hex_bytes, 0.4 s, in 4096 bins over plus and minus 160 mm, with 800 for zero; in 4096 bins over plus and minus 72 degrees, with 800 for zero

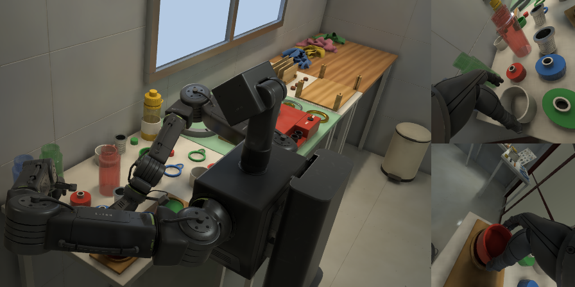R -148 874 907, 0 100 0, -72 0 -69, 71, tips 12 -3 104, 20 80 105, 5 80 105, -8 35 47, -18 35 43. L -341 859 1004, 0 100 0, 6 0 -100, 81, tips 13 11 103, 20 -89 104, 5 -90 105, -8 -34 56, -18 -33 50. Base. Camera 1736, 7 51 86, 99 -13 0

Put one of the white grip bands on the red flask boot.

7F080280B8008008004DC800800800800800800800800800800800800800800800800800800800800800000800800800800800800800800800800800800800800800800800800
